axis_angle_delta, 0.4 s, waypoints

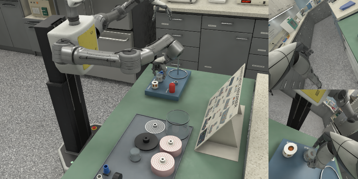R 538 74 84, -1 1 -100, -91 42 1, 31, tips 13 18 134, 16 84 135, 7 47 80, -11 44 71. L 443 539 275, -1 0 -100, -93 -36 1, 104, tips 9 10 133, 25 -112 135, 7 -113 135, -11 -113 131. Base. Camera 889 -1303 954, -29 77 -56, 95 31 -7

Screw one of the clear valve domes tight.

right position: 0.0 0.0 0.0; rotation: -0.75 -0.66 0.07 0.5; gripper: 2.6; thumb: 0.1 0.4 0.0; index: 0.0 -0.5 0.0; middle: 0.0 0.0 0.0; ring: 0.0 0.0 0.0
left position: 0.0 0.1 0.0
base: 0.0 0.0 0.0
